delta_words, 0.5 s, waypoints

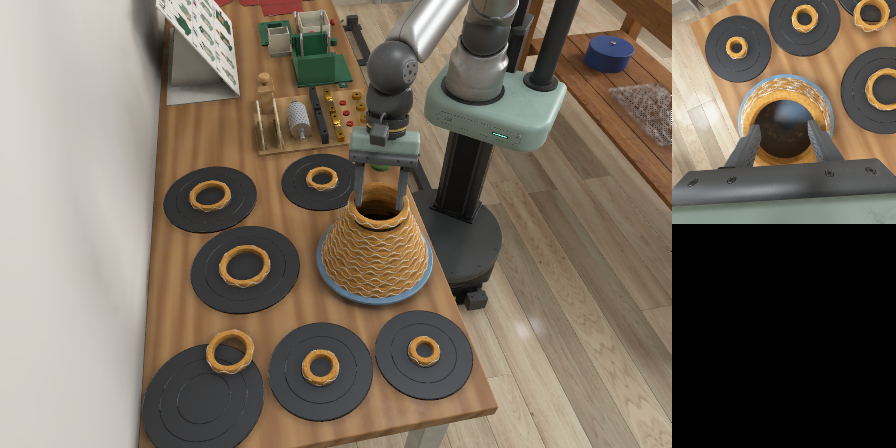R 72 634 621, -5 94 -34, -99 0 14, 59. Camera 1621, 0 75 67, 100 0 0

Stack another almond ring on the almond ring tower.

R down 10 near 1 tipaway 1 tipright 1 open 3
